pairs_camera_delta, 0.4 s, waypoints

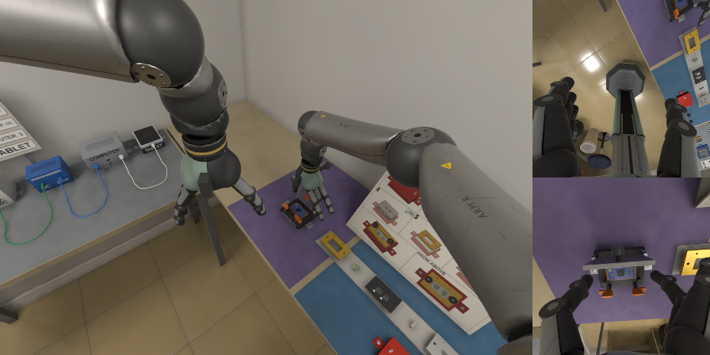R 138 72 835, 1 71 71, 59 57 -57, 85, tips 0 -52 145, 23 103 129, 0 51 147, -23 103 129. L -86 60 445, 0 69 72, 100 0 0, 126, tips 0 76 145, 23 -74 147, 0 -74 147, -23 -74 147. Base. Camera 1588, 0 -69 -72

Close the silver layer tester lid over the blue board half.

R: position x=+21 y=-18 z=+7 rotation rx=+0.0 ry=+0.0 rz=+0.0 grip=+7 thumb thumb_x=+0 thumb_y=-4 thumb_z=+0 index index_x=+0 index_y=-1 index_z=+0 middle middle_x=+0 middle_y=+3 middle_z=+0 ring ring_x=+0 ring_y=+0 ring_z=+0 | L: position x=+0 y=+0 z=+0 rotation rx=-0.1 ry=+0.0 rz=+0.0 | base forward=+0 left=+0 turn_left=+0.0
